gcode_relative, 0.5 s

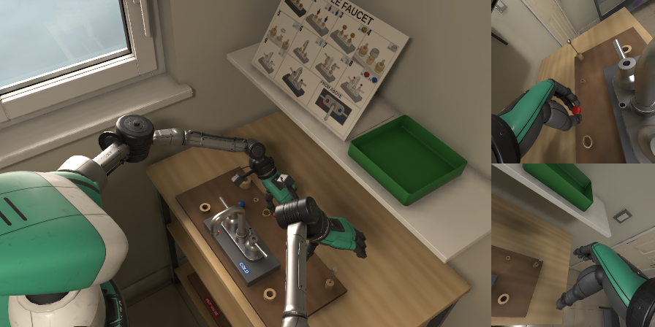R 570 27 327, 0 0 -100, 100 0 0, 96, tips 15 -12 123, 21 106 124, 4 106 125, -13 107 122, -28 104 102. L 574 322 93, 0 1 -100, -59 81 1, 14, tips 15 -30 125, 24 -59 126, 6 -58 126, -10 -40 60, -21 -39 54. Base. Camera 195 -479 1237, 22 65 -73, 95 -31 2

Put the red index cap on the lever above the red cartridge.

T2 G91 G1 X-85.3 Y16.8 Z50.1 A-0.8 B-0.2 C21.2 S0.3
